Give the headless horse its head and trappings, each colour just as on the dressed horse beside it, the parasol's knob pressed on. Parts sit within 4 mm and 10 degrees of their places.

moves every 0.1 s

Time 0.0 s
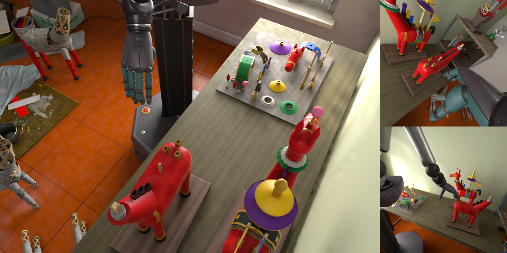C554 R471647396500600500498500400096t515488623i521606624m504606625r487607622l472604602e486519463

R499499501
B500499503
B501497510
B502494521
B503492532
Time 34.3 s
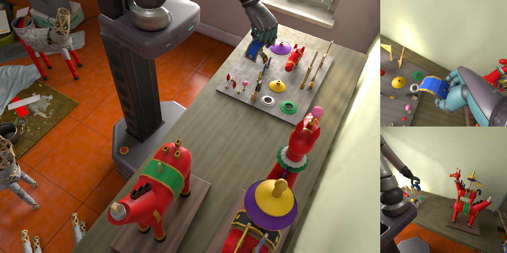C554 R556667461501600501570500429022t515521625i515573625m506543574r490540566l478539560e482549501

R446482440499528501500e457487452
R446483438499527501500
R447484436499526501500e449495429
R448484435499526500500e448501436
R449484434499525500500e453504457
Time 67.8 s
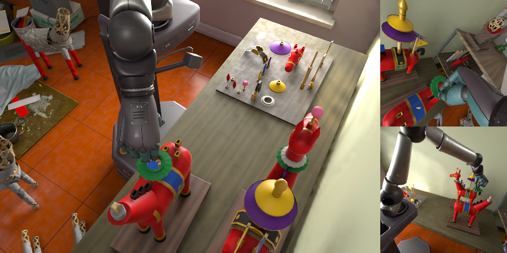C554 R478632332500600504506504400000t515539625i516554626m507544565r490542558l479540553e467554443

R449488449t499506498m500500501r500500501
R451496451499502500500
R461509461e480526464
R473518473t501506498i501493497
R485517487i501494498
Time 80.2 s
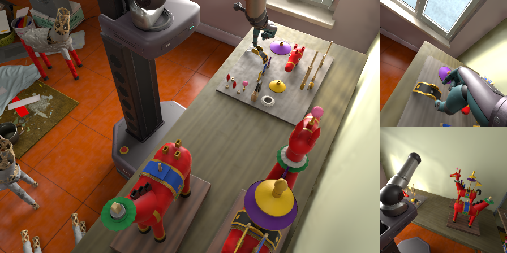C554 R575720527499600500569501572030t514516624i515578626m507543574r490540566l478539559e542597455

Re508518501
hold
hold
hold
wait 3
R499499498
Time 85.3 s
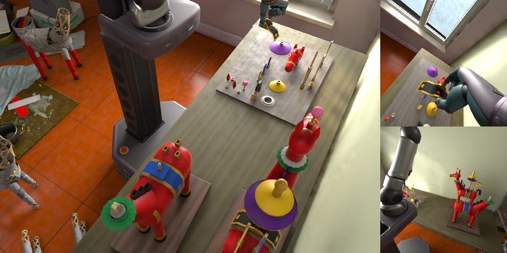C554 R569671496500600499562500578022t515521624i515571625m507543571r490541563l479539558e496557450

R478467435
R476470433500498500500
R475473433500498500500
R473476432500497500500
R472478432
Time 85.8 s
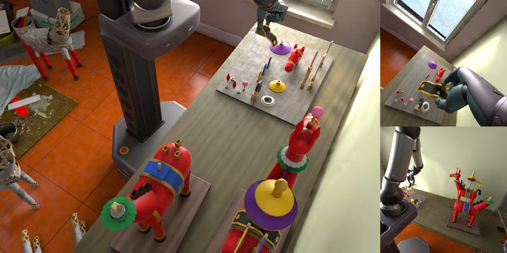C554 R560659470500600500560500580022t515521624i515571625m507543571r490541563l479539558e478552451

R471481431500497501500
R470483432
R469485432499497501500
R467487432
R465488432499497501500
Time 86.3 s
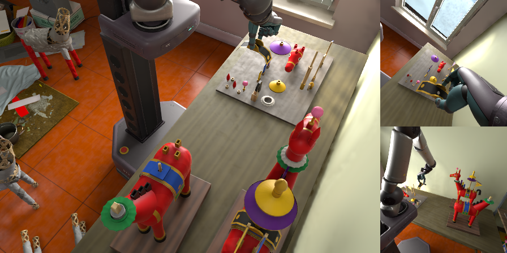C554 R548653443500600499557501582022t515521624i515571625m507543571r490541563l479539558e470551450

R464490433
R464491433500498500500
R463493434500498500500
R461494434500497500500
R460495435
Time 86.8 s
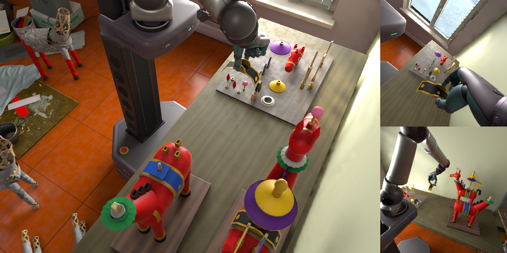C554 R534649416500600499554501584022t515521624i515571625m507543571r490541563l479539558e465555442

R459496436500497501500
R458497436
R457498437500497501500
R456499438
R455500439499497500500
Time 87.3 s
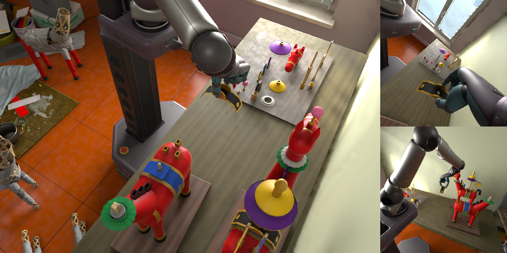C554 R520648393500600500551500586022t515521624i515571625m507543571r490541563l479539558e460562431

R454501440
R453502441499498500500
R452504441500498501500
R451505442500497501500
R451507444
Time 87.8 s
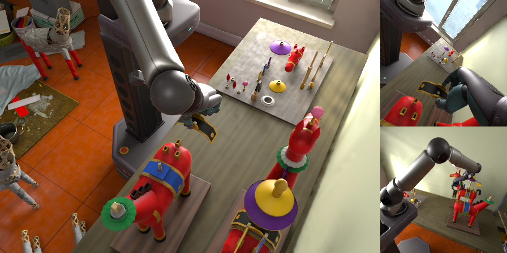C554 R500649366500600500549500587022t515521624i515571625m507543571r490541563l479539558e456573418

R450509447499497500500
R451512451
R458516459
R467518470
R480514483
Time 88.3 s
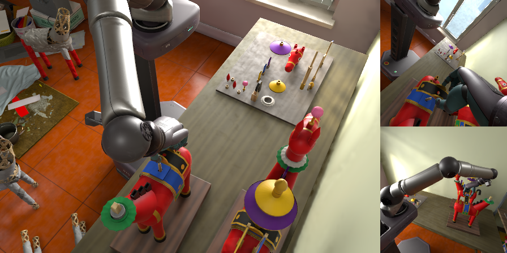C554 R482654347500600499546500589022t515521624i515571625m507543571r490541563l479539558e454590406

hold
hold
hold
R500499501500500501500
hold
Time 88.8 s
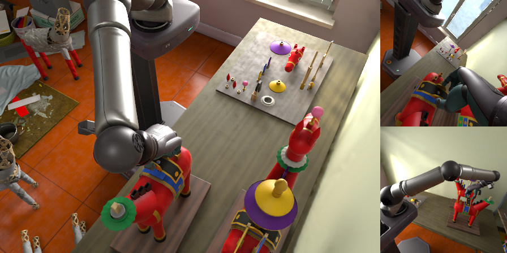C554 R480656345500600499546501589022t515521624i515571625m507543571r490541563l479539558e454592405

hold
hold
R500500502
R500502502
R500505503
R500506503
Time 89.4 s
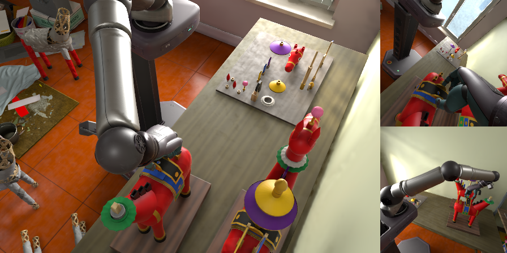C554 R480657345499600499546501589022t515521624i515571625m507543571r490541563l479539558e455593405

R500507502
R500507502
R500507501
R500505502
hold
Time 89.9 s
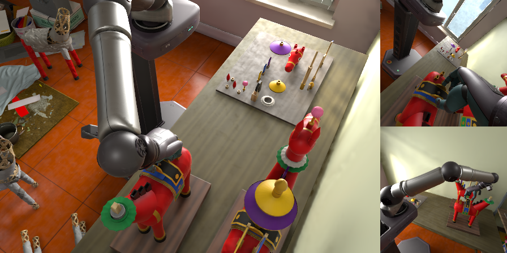C554 R480660345499600499546501589022t515521624i515571625m507543571r490541563l479539558e454593404

hold
R500499501
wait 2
R500508501
R500517502
R499522502
R499519502
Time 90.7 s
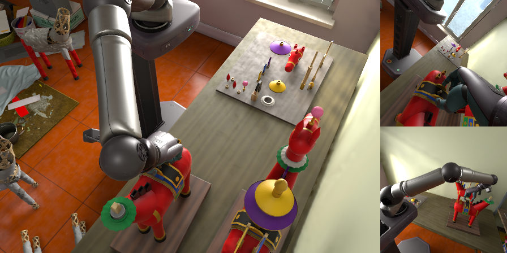C554 R480664345499600499546501589022t515521624i515571625m507543571r490541563l479539558e454595404

R499512502
hold
hold
R500500501
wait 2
Rt499501500i500499500
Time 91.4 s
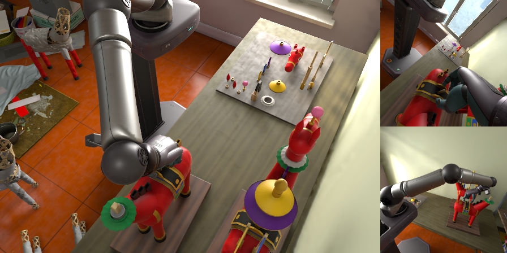C554 R480667345499600499546501589021t515521624i515571625m507543571r490541563l479539558e454596403

Rt500499500i500499500
Rt500498500i500502500
Rt500496500i500504500
Rt500493500i500508500m500500501r500500501
Rt500495500i500507500m500500502r500500502l500500501
Rl500500502
Rm500500502
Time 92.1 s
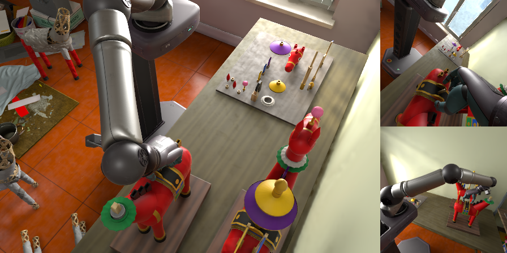C554 R480668345499600499546501589032t515514624i515579625m507543572r490541564l479539558e454596403

Rr500499501
hold
R500495502
R500488502
R500481502
R500478501
R500481501
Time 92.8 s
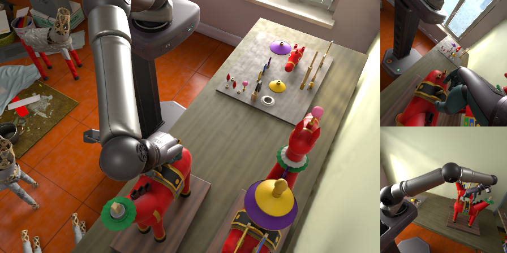C554 R480663346499600499546501589033t515514624i515580625m507543574r490540566l478539559e454594404

R500488501
hold
hold
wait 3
R500499502
R500499503
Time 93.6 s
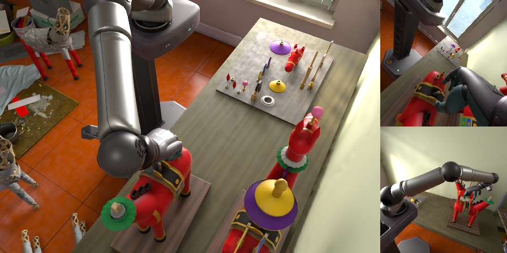C554 R480660345499600499546501589033t515514624i515580625m507543574r490540566l478539559e454593404

hold
R500499503
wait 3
Rt500499500i500502500m499500501
Rt500494501i502508501m499501512
Rt500485501i505516501m498510532
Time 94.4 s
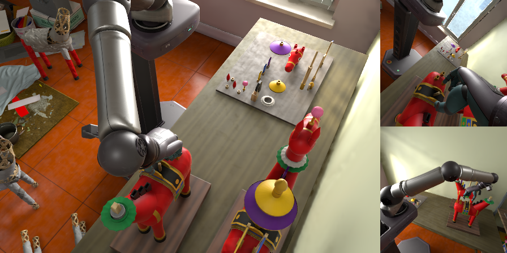C554 R480660346499600499546501589036t515512624i515582625m506543577r490540566l478539559e454593405

Rt500479499i507521499m499538546
Rt501480498i506514499m501559537
Ri504508499m502545518
Ri502505499m502526502
Rm500511499
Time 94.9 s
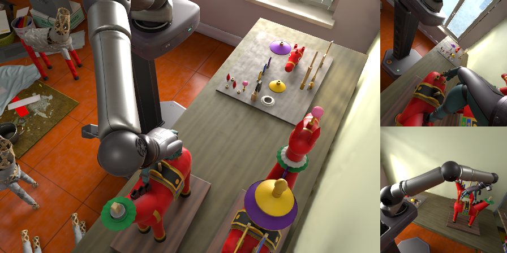C554 R480660346499600499546501589096t515488623i523604625m506599625r490540566l478539559e454593405

Rm500507500
R503492504t499512501i500488501m500487500
R507481509i500488501m500487500
R517475521500501500500t500515501i500487500m500488500
R529479535500503500500t500512500i500490500m500494500
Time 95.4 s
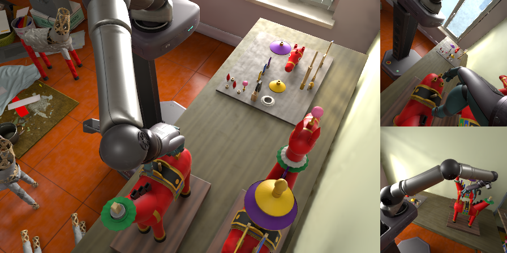C554 R481657347499600499546501589080t515498624i523594626m506593625r490540566l478539559e454589406

R539489548500505500500t500506500i500495500m500495500
R545501555500506500500t500506500i500495500m500495500
R547510558500507499500t500501500i501500500m500499500
R547517558500507499500t500509500i500496500m500497500r500500499l500500499
R547521557500507499500t500502500i500498500r500500501l501500500
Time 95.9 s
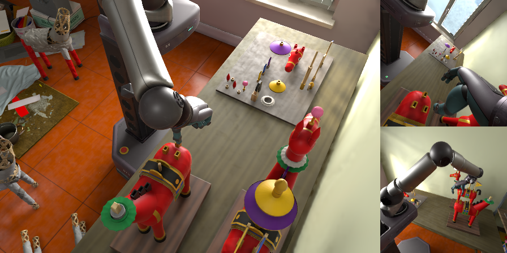C554 R497656365499600499552501585064t515508624i524586626m506587625r490540566l478539559e455574418

R547524557500507499500t500508500i500496500m500495500r500500499l501500499
R546526556501507499500t500498500i500499500m500499500r500500501l500500501
R545527556501507499500
R545528555501507500500t500496500i500501500
R545530555500507500500
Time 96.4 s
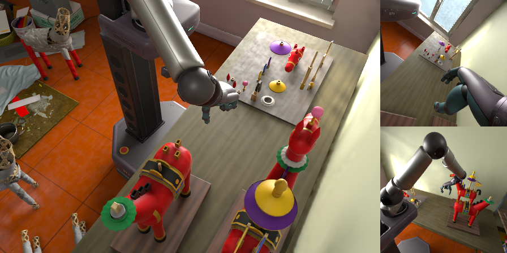C554 R515666387499600500560501580057t515511624i524583626m506584625r490540566l478539560e459568424

R545531555500507499500
R544532554500507499500
R544532554500507499500
R543533553500507499500
R543534553500507499500
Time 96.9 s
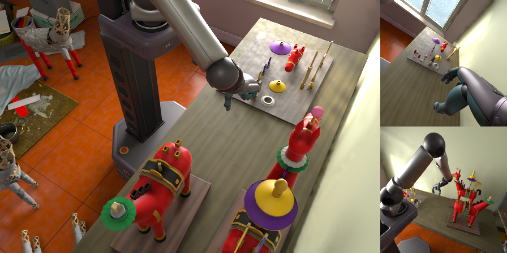C554 R534679408499600500568501574059t515510624i524584626m506584625r490540566l478539560e467568423

R542535552500507499500
R542536552500507499500
R542538551500507499500
R542539551500507500500
R541540550500507500500
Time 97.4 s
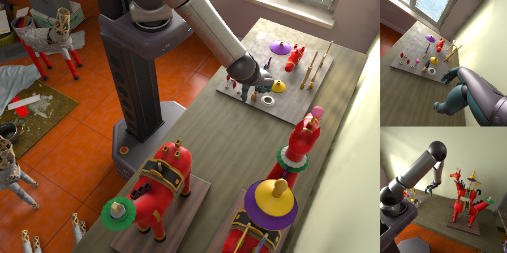C554 R553695430500600500575500566059t515510624i524584626m506584625r490540566l478539560e480575417

R540541550500507499500
R539543549500507499500
R538545548500507499500
R538547546500507499500
R535550543500506499500
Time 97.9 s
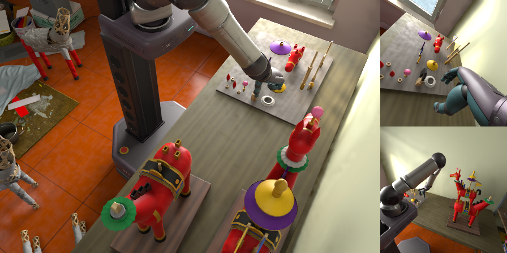C554 R567711448500600501580500560059t515510624i524584626m506584625r490540566l478539560e499590412

R532553539500506499500
R525553532499505499500
R517549523
R509537514
R504522506
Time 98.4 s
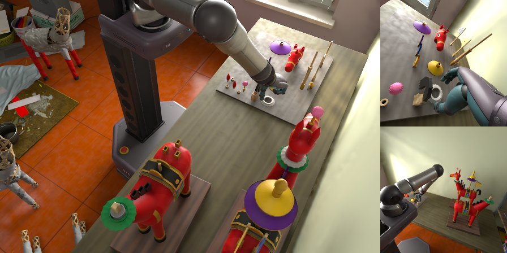C554 R579733461500600500584500554059t515510624i524584626m506584625r490540566l478539560e514612411

hold
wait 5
R499499499
hold
hold
hold
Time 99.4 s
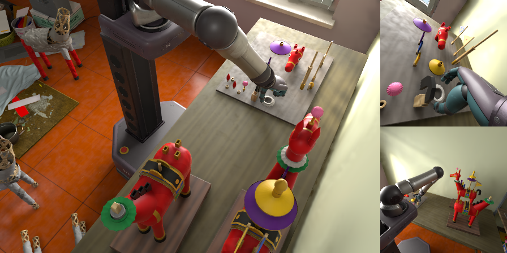C554 R579735462501600500584500554059t515510624i524584626m506584625r490540566l478539560e514614410

R498505499500501500500
R497509498
R497513498501501500500
R498512499
hold
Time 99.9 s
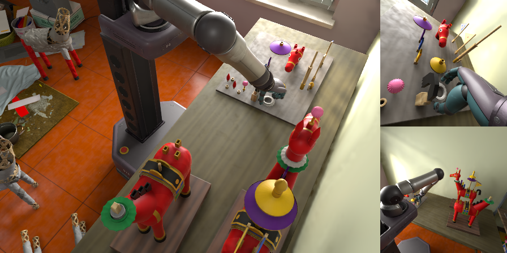C554 R579738461500600500585499553059t515510624i524584626m506584625r490540566l478539560e513618409

hold
R499501500
hold
hold
hold
R499499500t500505500i500495500m500495500
